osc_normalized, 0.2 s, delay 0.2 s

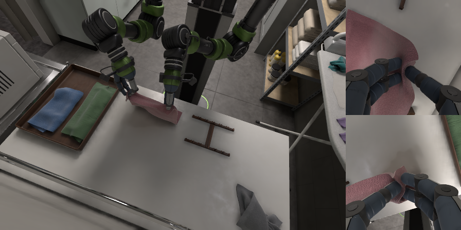R 525 -187 1089, 12 4 -99, -31 -95 -8, 0, tips 0 -11 145, 12 5 147, -12 4 146. L 518 -20 1081, 27 7 -96, 93 24 28, 2, tips 0 10 146, 12 -10 147, -12 -8 147. Base. Camera 859 59 1628, -48 -8 -87, -32 94 9

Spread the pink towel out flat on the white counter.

[0.121, 0.004, -0.080, -0.075, 0.004, 0.038, 1.00, 0.000, 0.000, 0.000, 0.000, 0.000, 0.000, 0.000, 0.000, 0.000, 0.115, 0.004, -0.083, -0.002, 0.000, 0.023, 1.00, 0.000, 0.000, 0.000, 0.000, 0.000, 0.000, 0.000, 0.000, 0.000, 0.000, 0.000, 0.000]
